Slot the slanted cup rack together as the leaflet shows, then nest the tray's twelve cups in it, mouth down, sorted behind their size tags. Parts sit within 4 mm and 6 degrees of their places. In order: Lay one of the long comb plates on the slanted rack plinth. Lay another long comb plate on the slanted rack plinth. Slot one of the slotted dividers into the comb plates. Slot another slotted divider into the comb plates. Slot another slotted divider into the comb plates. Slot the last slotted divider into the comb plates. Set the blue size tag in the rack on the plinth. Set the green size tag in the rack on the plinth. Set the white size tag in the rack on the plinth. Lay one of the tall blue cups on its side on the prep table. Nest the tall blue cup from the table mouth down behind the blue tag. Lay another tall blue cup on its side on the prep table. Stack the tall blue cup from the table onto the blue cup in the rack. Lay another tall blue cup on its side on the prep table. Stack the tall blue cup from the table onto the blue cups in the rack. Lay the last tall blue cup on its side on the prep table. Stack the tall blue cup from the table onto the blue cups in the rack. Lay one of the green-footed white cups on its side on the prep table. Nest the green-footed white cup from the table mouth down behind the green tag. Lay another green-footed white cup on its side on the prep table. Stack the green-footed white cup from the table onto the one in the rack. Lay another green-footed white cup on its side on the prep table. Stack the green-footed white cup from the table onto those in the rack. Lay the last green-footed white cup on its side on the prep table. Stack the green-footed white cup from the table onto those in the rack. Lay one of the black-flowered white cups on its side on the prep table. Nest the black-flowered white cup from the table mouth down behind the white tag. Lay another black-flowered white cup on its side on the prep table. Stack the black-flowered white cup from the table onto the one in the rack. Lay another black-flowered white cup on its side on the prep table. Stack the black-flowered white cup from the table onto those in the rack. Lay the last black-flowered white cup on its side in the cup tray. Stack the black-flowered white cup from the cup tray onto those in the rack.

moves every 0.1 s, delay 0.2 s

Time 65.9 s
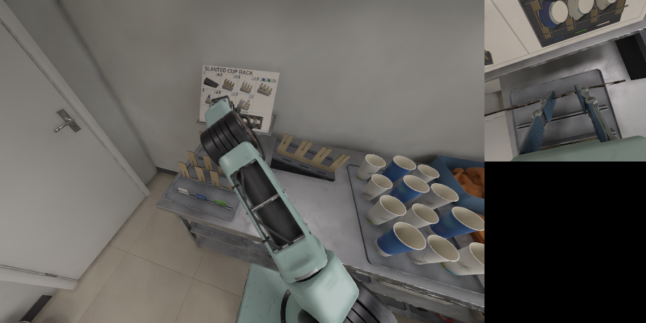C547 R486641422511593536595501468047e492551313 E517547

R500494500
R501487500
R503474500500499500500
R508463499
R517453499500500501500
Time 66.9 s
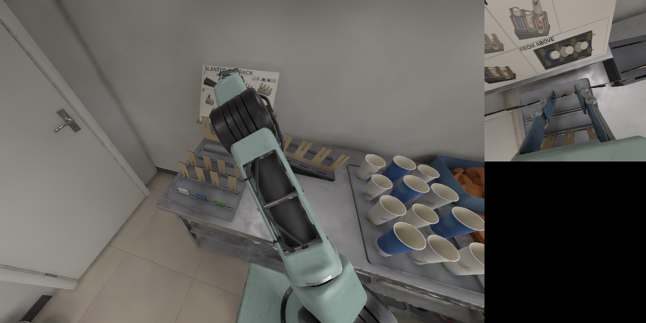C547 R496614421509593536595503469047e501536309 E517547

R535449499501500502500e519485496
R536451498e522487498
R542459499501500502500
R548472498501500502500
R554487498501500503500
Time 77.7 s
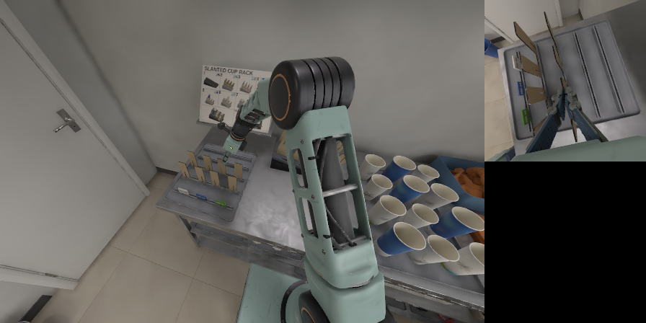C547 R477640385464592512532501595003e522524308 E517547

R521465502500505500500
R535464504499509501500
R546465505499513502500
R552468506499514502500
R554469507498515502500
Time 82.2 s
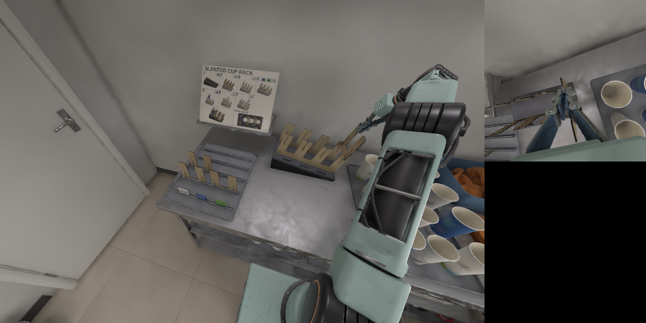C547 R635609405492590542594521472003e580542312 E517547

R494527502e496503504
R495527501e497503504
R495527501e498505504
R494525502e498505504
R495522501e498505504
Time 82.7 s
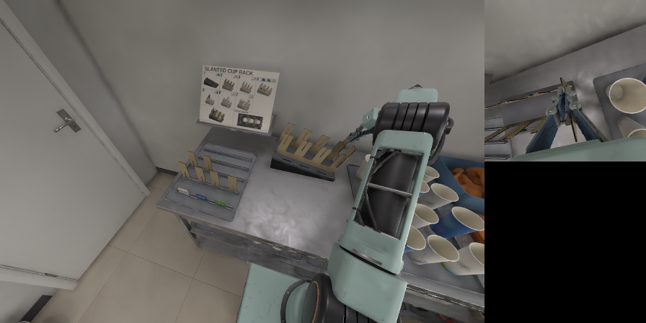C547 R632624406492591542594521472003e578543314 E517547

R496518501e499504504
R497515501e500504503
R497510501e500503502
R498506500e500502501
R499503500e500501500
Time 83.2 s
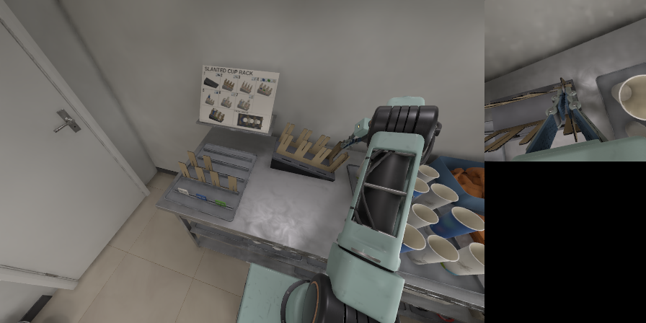C547 R630635407492591542594521472003e577546316 E517547

Re500501501
hold
hold
hold
R499502500500500501521
hold
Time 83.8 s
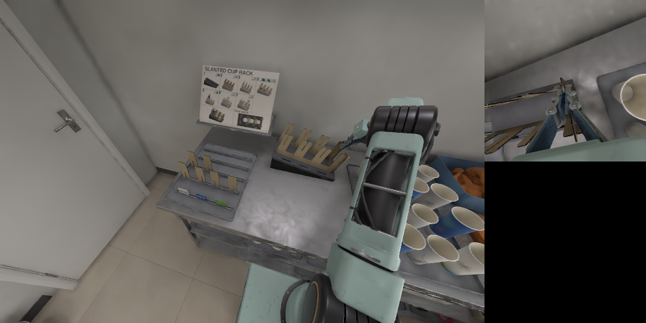C547 R630635407492590542594521472003e577546317 E517547

hold
hold
hold
R501500500
R501497500
R502491499
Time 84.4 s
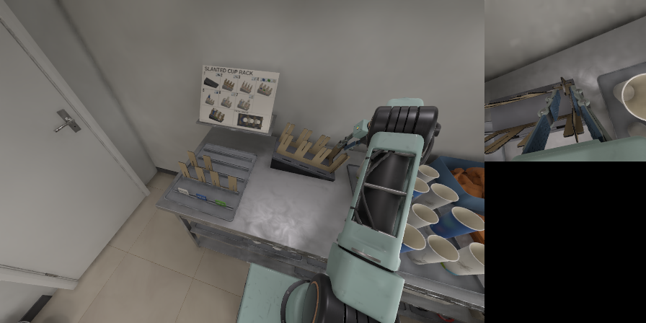C547 R629636407492590542593522472027e577546317 E517547

R502481498500499499500
R500473497
R488472495500496499500
R471476491501491499500
R455482488501487499500
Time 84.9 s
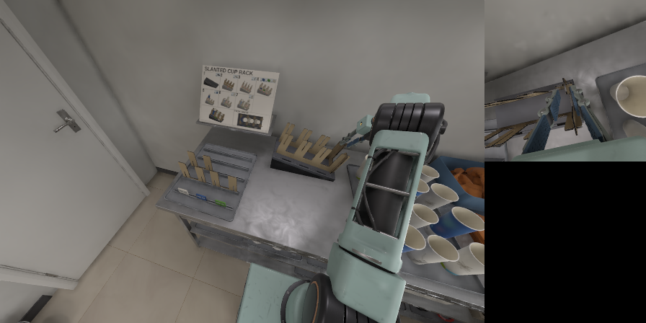C547 R630628406492590542594521473027e577543315 E517547

R445486486501485498500
R440490486500484498500e470469484
R438492486500483498500e471473483
R438494485500482498500e474476482
R439495485500483498500
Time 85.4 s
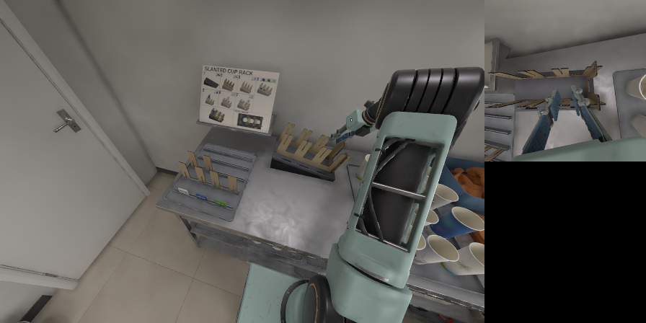C547 R606619400486590542598518495027e564526307 E517547

R437498485500483499500
R438501485500483499500
R438504485501482498500
R439506486501483498500
R438507485500483498500
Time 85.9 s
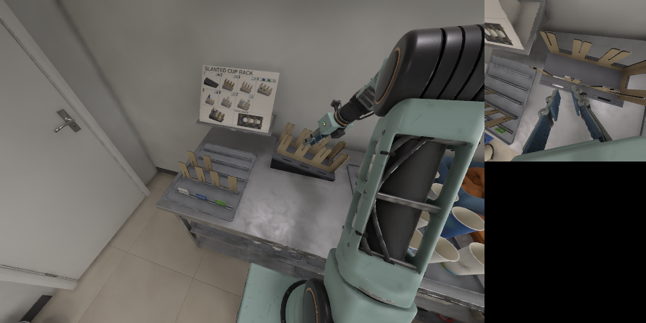C547 R573617391477590537595514527027e552514296 E517547

R439507485500483498500
R439507485501483499500
R439507485501483499500
R439508485500483498500e482498497
R438508485501483498500
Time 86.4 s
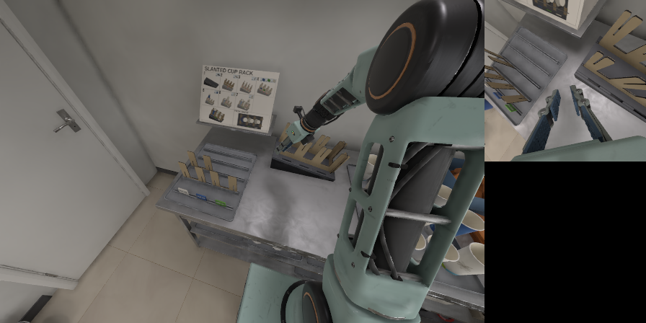C547 R539621383470590531583509556027e544509290 E517547

R438507486501483498500
R439507485501483498500
R438507485501483498500
R438508485501483498500
R441507486501484498500
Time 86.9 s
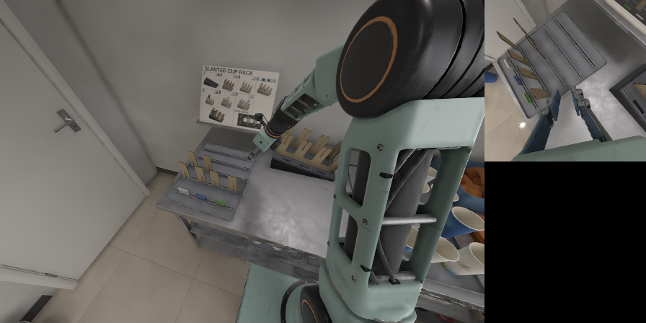C547 R506625375466591522561504579027e535508289 E517547

R444507486501485498500
R452506488501487499500
R466504492501491500500
R481502495500495500500
hold
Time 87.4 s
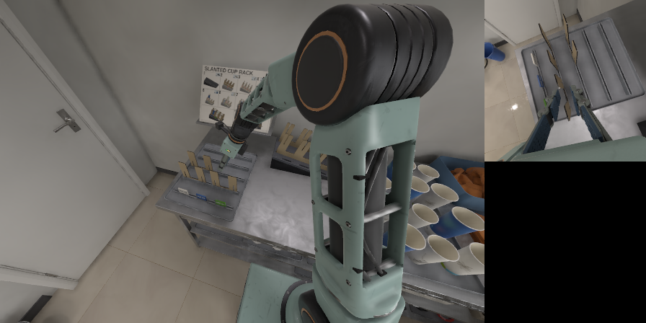C547 R475628367464593513537501593027e525511291 E517547

R499500500
hold
hold
hold
R500503500e497501500
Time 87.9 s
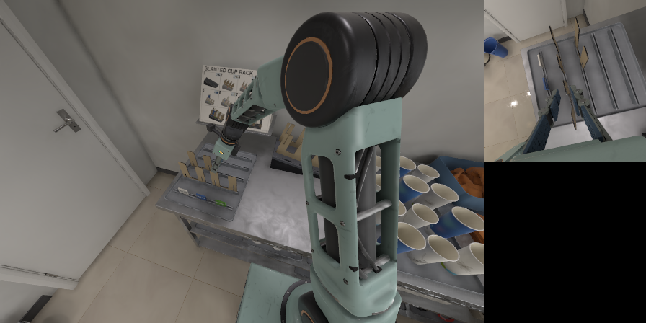C547 R470629366464593512532501595027e523512292 E517547

R500507500e496502502
R499513499
R500517500501499500500
R500519500
R500517500500500500500
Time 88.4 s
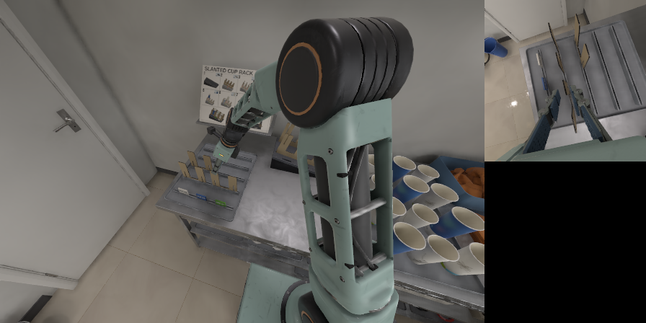C547 R470633365464593512532501595027e522513293 E517547

R500513500
R500509500
hold
hold
hold
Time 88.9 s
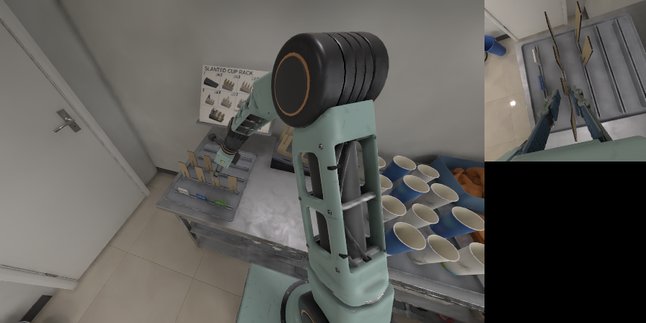C547 R470640366464593512532500595027e522516298 E517547

R500500500500500500473
hold
hold
hold
hold
hold
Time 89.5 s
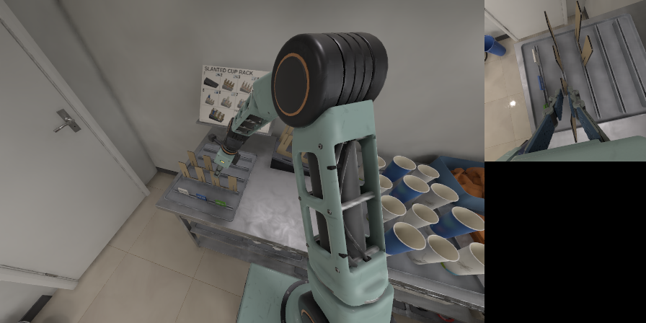C547 R470640366464592512532500595007e522516298 E517547

hold
hold
R500497500
R500492500
R503482501500501500500
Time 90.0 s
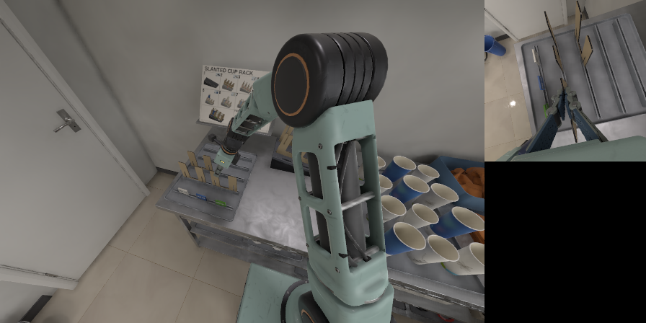C547 R470640366464592512532500595003e522516298 E517547

R508473502500503500500
R520466506500506501500
R535466511500510502500
R546468514498514502500
R551470516498516502500
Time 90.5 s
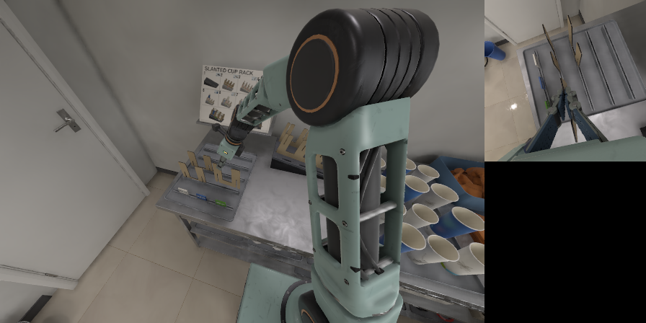C547 R476627368464592515538500592003e525511292 E517547

R553470517499516502500
R554471517499516502500
R554472517498516502500
R554472517498516502500
R555471517499517502500e507498495
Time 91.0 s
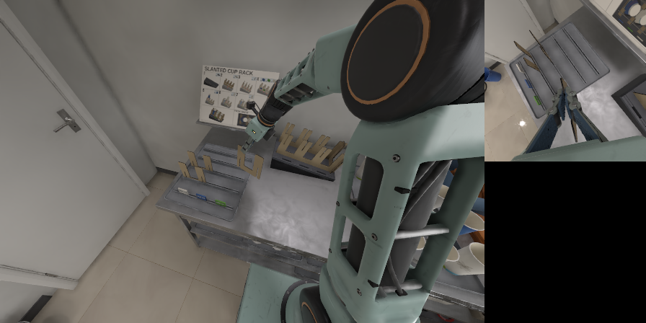C547 R505611377465591523563505577003e534506284 E517547

R555471517499517502500
R554470517499517501500
R554472517499517501500
R554472517499516502500
R555471517499516502500
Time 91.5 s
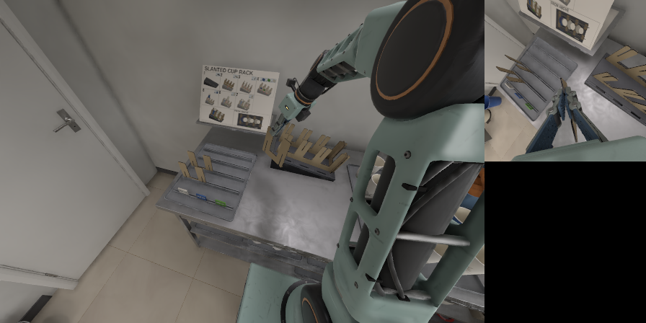C547 R534595386470590530584510554003e539505282 E517547

R556475517499517502500
R556480517499518502500
R559490518499518502500
R559500519499518502500
R560507519500518502500
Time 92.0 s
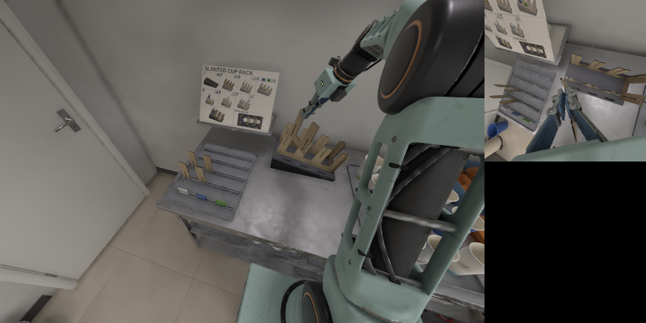C547 R565582395477590536596515524003e546508288 E517547

R561510519500519502500
R560511518500519502500
R560512518499519502500
R554513517500517501500
R545515515500514501500
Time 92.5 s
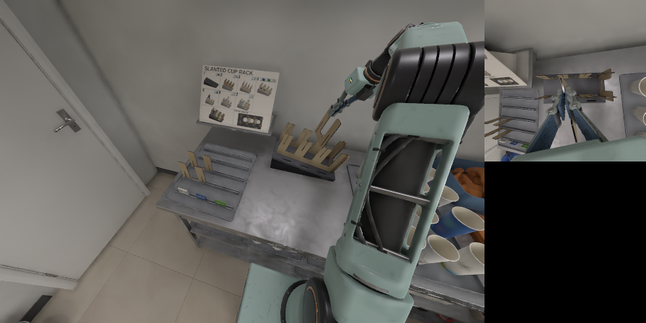C547 R597586405486590540598520490003e557519302 E517547

R530514511500510501500
R514511506
R503507502501502499500
hold
hold
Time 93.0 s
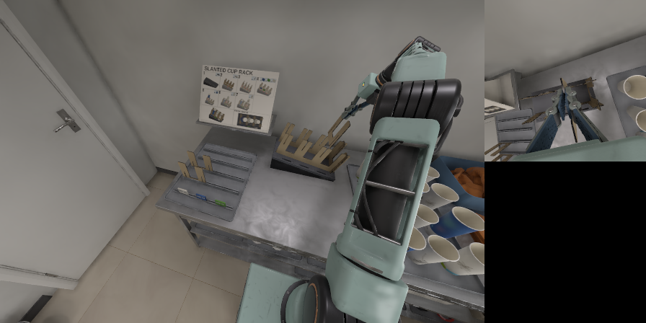C547 R614593411491591542594522472003e568532311 E517547

hold
hold
R500501500e499502504
R500503501
R498506502500500501500
R498508501499499501500
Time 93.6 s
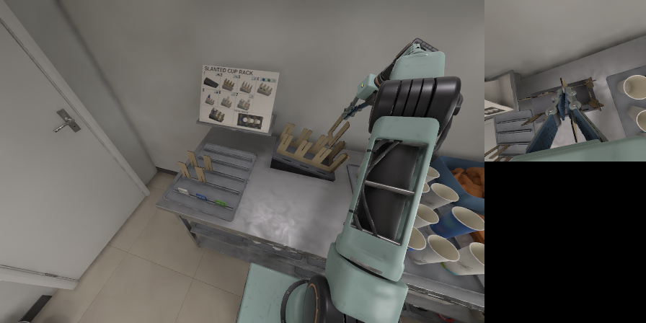C547 R614594411492590542594521472003e567532311 E517547

R498511501
R498514501
R496518501
R495522501
R494525502
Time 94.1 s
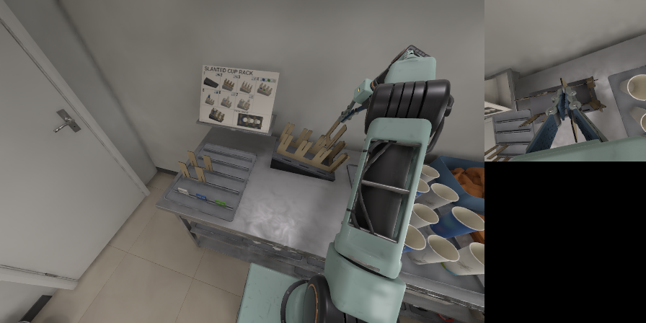C547 R613599412491591541594522472003e567533312 E517547

R494527502
R494527501
R494527501
R494527502
R495527502
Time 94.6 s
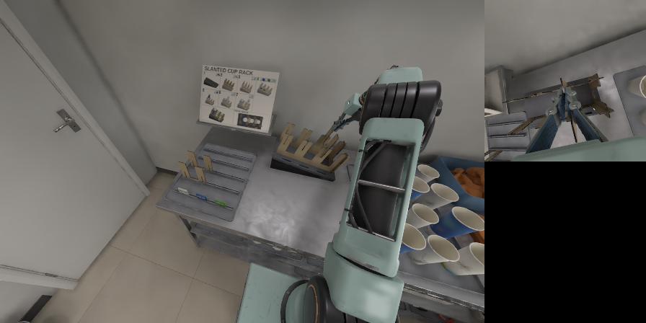C547 R610613413491591541594522472003e565534314 E517547

R495525501
R495522501
R496517501
R497512501
R498508501
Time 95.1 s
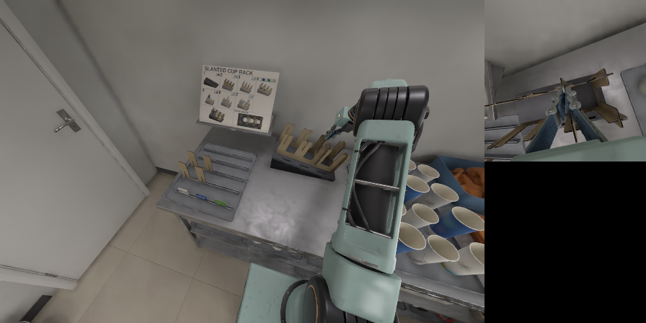C547 R608627413491591541594522472003e565537316 E517547

R499505500
Re497502502
hold
hold
R499503500499500500521
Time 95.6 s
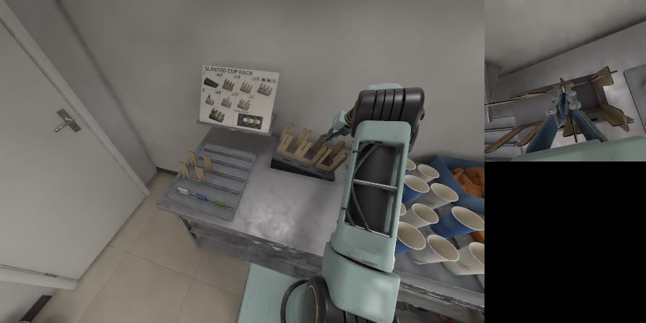C547 R607630414491590542594522472003e564538317 E517547

hold
hold
hold
hold
hold
